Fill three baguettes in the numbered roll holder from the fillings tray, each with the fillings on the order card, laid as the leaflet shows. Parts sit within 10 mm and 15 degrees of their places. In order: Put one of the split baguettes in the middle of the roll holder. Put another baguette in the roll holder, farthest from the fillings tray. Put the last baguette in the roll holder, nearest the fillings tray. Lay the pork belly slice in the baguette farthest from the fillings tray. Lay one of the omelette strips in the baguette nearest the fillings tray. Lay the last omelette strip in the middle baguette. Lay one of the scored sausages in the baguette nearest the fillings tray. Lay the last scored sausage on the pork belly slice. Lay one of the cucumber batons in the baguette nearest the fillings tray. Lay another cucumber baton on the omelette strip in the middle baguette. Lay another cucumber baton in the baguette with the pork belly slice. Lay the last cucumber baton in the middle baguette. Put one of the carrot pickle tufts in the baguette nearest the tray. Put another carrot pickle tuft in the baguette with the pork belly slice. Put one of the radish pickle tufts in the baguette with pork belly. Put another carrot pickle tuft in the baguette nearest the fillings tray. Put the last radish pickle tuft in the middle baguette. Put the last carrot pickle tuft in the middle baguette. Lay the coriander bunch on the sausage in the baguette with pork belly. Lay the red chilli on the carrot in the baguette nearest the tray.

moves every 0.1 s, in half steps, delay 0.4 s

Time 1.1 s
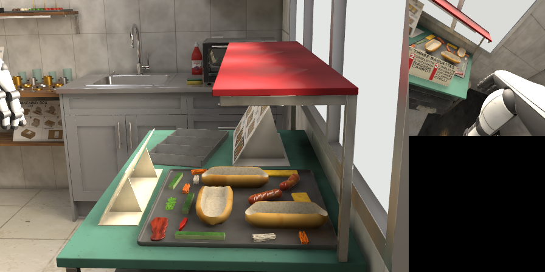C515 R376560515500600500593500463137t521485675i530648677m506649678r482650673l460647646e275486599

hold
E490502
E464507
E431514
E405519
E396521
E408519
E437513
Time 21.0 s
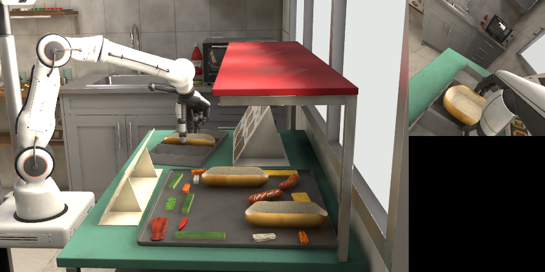C515 R481622689500600500527500596097t522508676i534626678m509625678r486558587l469557580e383532622

R498468482503498493500t499495500i500505500m500505500r500500503
R500474471503496493500i500504500r500499502l501499501
R508476453500496492500l501499501
R519480436498496492500t500499500
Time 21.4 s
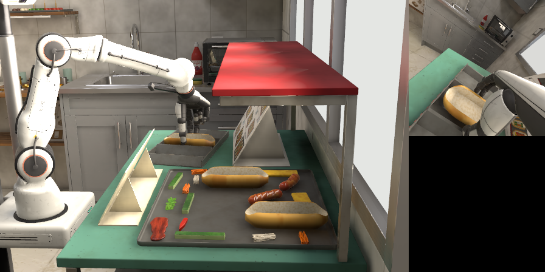C515 R481620688501600502527498596097t522508676i534626678m509625678r486558591l469557582e381532621

R527484418498496490500
R532490405496496491500
R533494398494496491500
R531496399494496491500
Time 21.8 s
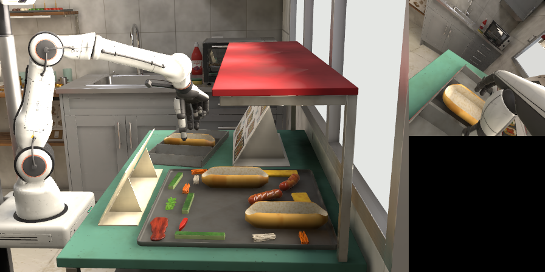C515 R482615682507600503525496597106t521503677i534630678m509630678r486557594l469556584e378531619

R529498399493496489500
R531500399493496489500
R533500398493494489500
R533500398493494489500
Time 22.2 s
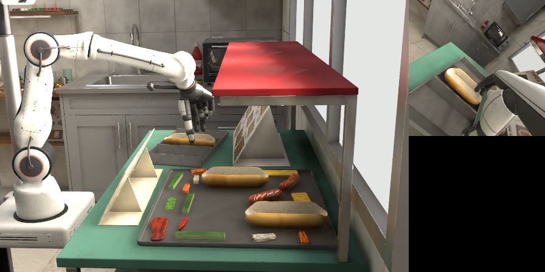C515 R490612660515599501521496598106t521503677i534630678m509630678r486557594l470555584e378531615

R530500397493496489500
R531502399493496489500
R531502399495496489500
R532504397495496489500
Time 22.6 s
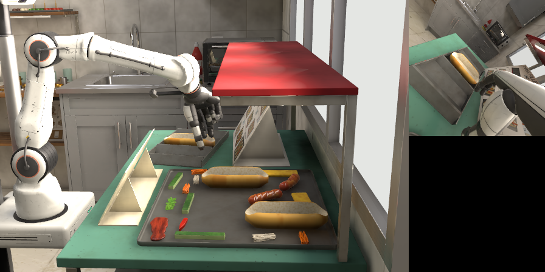C515 R498612638524597499516497599106t521503677i534630678m509630678r486557594l470555584e381532612

R533506398495496489500
R532508403496496491500
R526508414496496491500
R521508428496498493500
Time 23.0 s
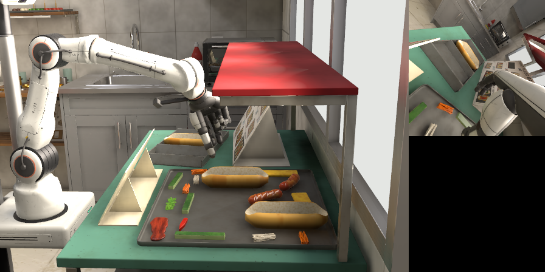C515 R505612618532595498513498599106t521503677i534630678m509630678r486557594l470555584e386533608

R515504449497498495500
R510502469497500497500
R503500487
R499500496
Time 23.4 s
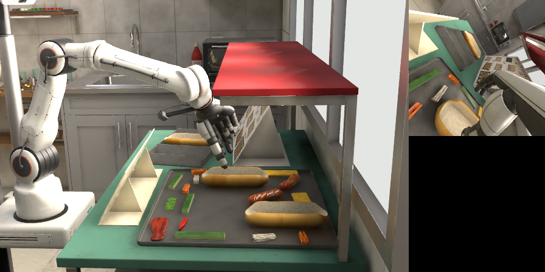C515 R512614597539592498509499600106t521503677i534630678m509630678r486557594l470555584e394536601

R498498500500500498500
hold
hold
hold
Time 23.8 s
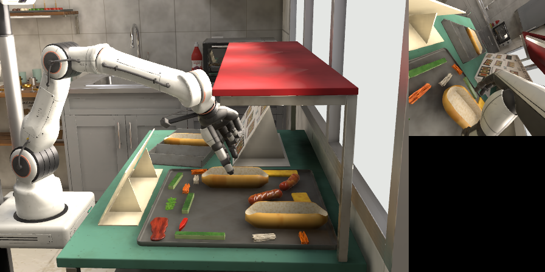C515 R515615589542591497508500600106t521503677i534630678m509630678r486557594l470555584e397538598

hold
hold
R497498503
hold
R498498500
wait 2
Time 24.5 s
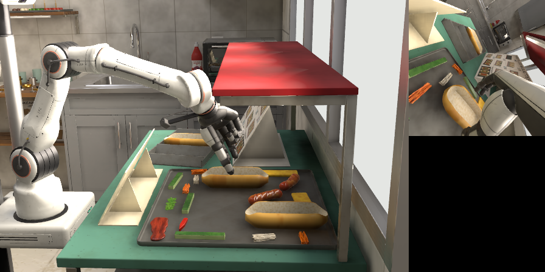C515 R515615589542591497508500600106t521503677i534630678m509630678r486557594l470555584e396538598

R498508500499498506500
R500518502500498510500
R503530503500498510500
R500532502502498508500
R498530500501500506500
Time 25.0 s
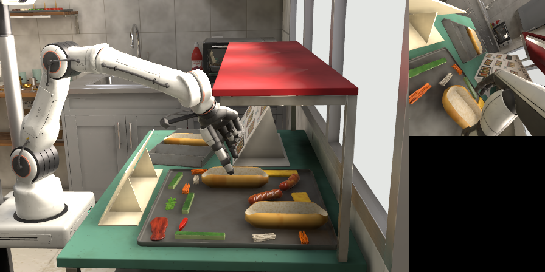C515 R515615589542591497508500600106t521503677i534630678m509630678r486557594l470555584e396538599

R498524498
R498512500
R498502500500500500500
hold
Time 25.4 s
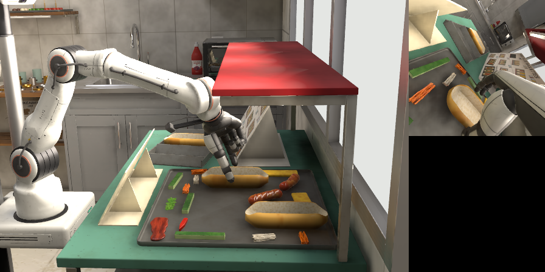C515 R515623590534594498507500600106t521503677i534630678m509630678r486557594l470555584e402541597

Rt500503500i500498500m500497500
Rt500509500i500492500m500492500
Rt500512500i500489500m500488500
Rt500512500i500489500m500488500
Rt500511500i500489500m500493500
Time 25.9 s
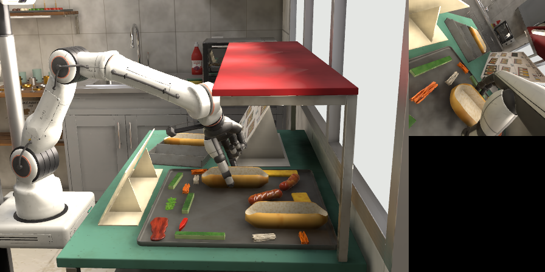C515 R515624590534594498507500600105t521503677i534629678m509630678r486557594l470555584e402541597

Rt500502500i500501500m500500499
Rt501507500i500501500m500499499r500501497l501500498
Rt501510500i499499500m500497499r500500496l501501496
Ri499496500r500500496
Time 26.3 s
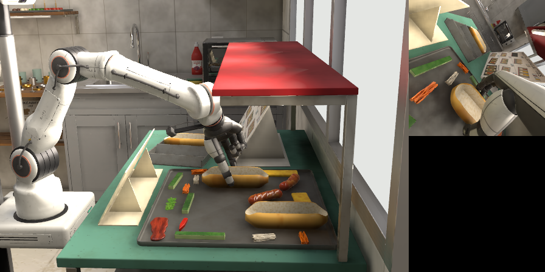C515 R515624590534594498507500600088t521511677i534619678m509620678r486557594l470555584e402541597

Rt500510500i499494500m500493500r500500496l501501496
Rr500500496l501501497
Rr500501496l501501497
Rr500501496l500501497
R498496500
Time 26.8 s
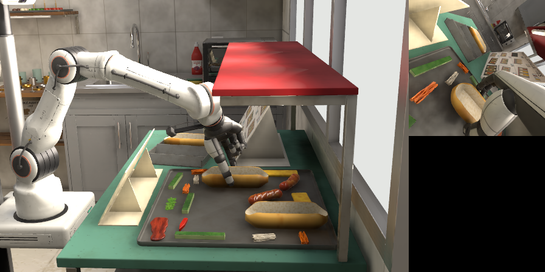C515 R515624590534594498507500600086t521513677i533620678m509621678r486557590l470556581e402541597

R495486505m500495499r500501496l500501497
R492474510
R483466524500502498500i500496500r499501497l500501497
R474466539500504498500
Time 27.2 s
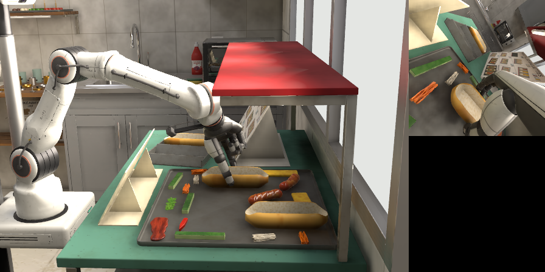C515 R515624590534594498507500600085t521513677i533619678m509619678r486558585l470558577e402541597

R462466558500506498500r499502498
R455466574500508500500
R451466585500508500500
R451468591500508500500
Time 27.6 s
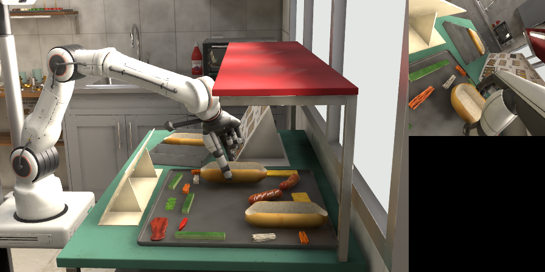C515 R512619594535594497508500600085t521513677i533619678m509619678r486559581l469559573e397538600

R453470594500508500500
R456474598502506502500
R462478598502504502500
R471480599502504500500
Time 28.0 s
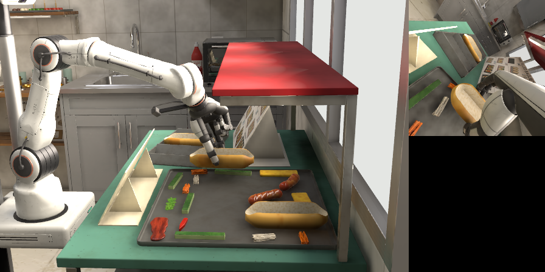C515 R503612610535594495514500599085t521513677i534619678m509619678r485560580l469559572e381532609

R475484602502504500500
R480486605502504500500
R486488603502502500500
R487492605502502500500
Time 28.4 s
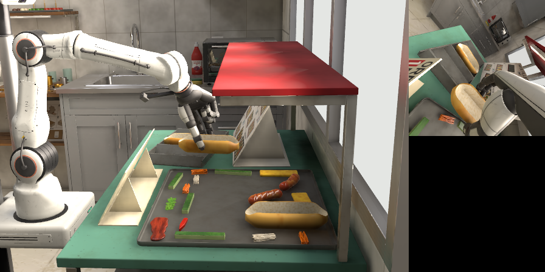C515 R494607632534594492520501598085t521513677i534619678m509619678r485560580l469559572e368530613

R489494605
R489494607504502499500
R491496607
R493498606
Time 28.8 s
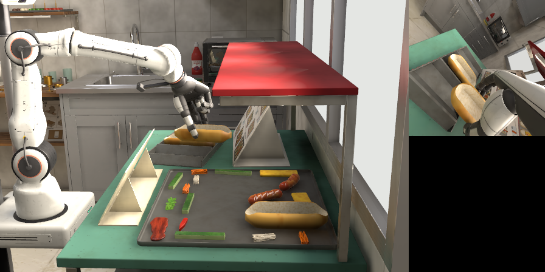C515 R491605655533594491523502597085t521513677i534619678m509619678r485560580l469559572e365529614

R492504604502500500500
R491506607502502500500
R490514605503502497500
R492518600
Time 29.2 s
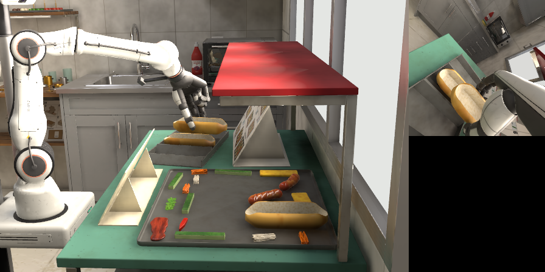C515 R488605679532594490525502597085t521513677i534619678m509619678r485560580l469559572e369530617

R493520588504500499500
R494520573
R495514550
R499508531
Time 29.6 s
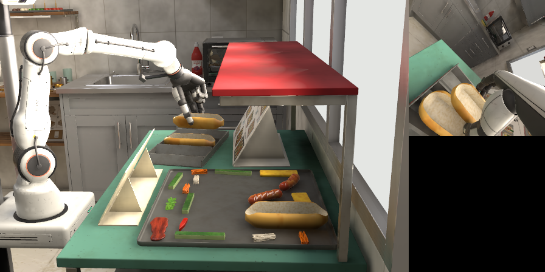C515 R486607702532594489527502596085t521513677i534619678m509619678r485560580l469559572e375531623

R499504513
hold
hold
hold
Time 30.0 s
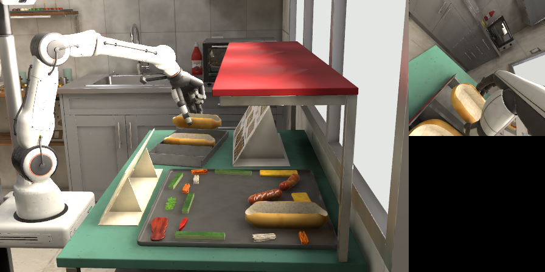C515 R485611717532594490527501596085t521513677i534619678m509619678r485560580l469559572e380532628

hold
hold
R499498496
R501498496
